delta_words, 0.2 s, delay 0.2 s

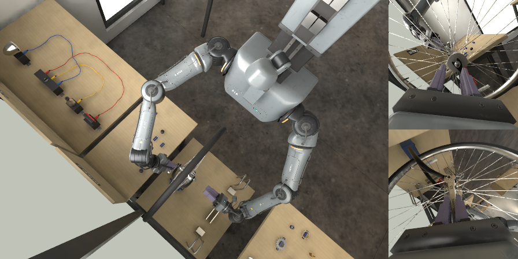R 28 1281 158, 69 71 -9, 57 -47 67, 15. L 225 1333 37, -76 0 65, 43 75 50, 36. Base. Camera 1458, 11 95 28, 99 -11 0

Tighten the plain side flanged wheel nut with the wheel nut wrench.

R left 2 down 2 near 2 tipaway 1 close 15 L right 0 tipaway 0 B500500500
